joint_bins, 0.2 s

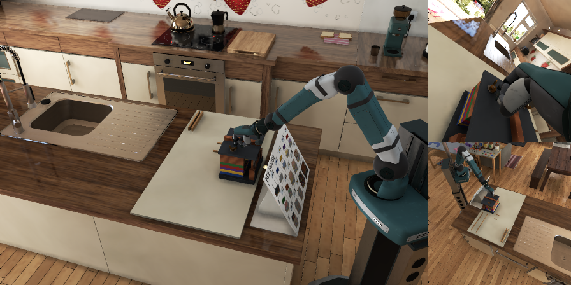R joints 52 30 111 -10 0, 447 -469 188, 13 -17 -98, 60 -77 21, 0, tips 21 44 80, 16 54 126, 6 44 74. Torso joints 768. Base. Camera 962 814 1227, -24 -77 -59, -95 31 -2

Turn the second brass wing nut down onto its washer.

123 129 126 130 128 1 128 128 128 128 125 126 128 128 128 128 128 128 128
